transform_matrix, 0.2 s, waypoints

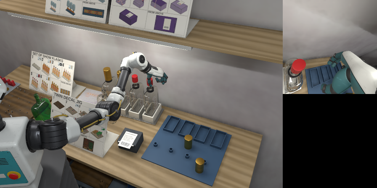R 555 -601 336, 0 0 -100, 29 -96 0, 57, tips 15 11 124, 24 83 125, 6 83 125, -10 40 66, -22 39 59. Base. Camera -698 -555 1328, 76 3 -65, -3 -100 -8
matrix: 0.958 0.288 0.001 0.555 0.288 -0.958 0.002 -0.601 0.002 -0.001 -1.000 0.336; gripper: 0.057; thumb: 0.015 0.011 0.124; index: 0.024 0.083 0.125; middle: 0.006 0.083 0.125; ring: -0.010 0.040 0.066; little: -0.022 0.039 0.059
base: 0.000 0.000 0.000

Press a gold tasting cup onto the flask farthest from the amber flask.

matrix: 0.981 0.195 0.000 0.513 0.195 -0.981 0.003 -0.627 0.001 -0.003 -1.000 0.308; index: 0.024 0.084 0.125; little: -0.021 0.039 0.060
